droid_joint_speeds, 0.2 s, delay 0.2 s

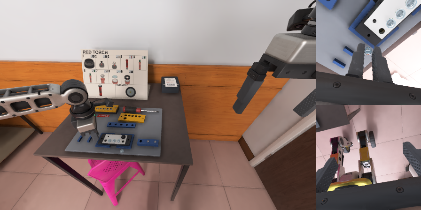R joints 129 57 -92 123 -55 103 -110, 301 -205 313, 0 0 -100, 0 -100 0, 110. L joints 84 64 -95 117 82 -86 -8, 375 277 65, -3 6 -100, -87 -49 0, 14. Torso joints 380. Base. Camera 124 5 462, 75 5 -66, 6 -100 0

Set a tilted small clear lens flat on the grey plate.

[0.01, -0.01, 0.00, -0.01, 0.01, 0.01, 0.00, 0.00, 0.17, -0.26, -0.38, 0.11, -0.40, -0.33, -0.48, 0.89, -0.004, 0.000, 0.000, 0.00]
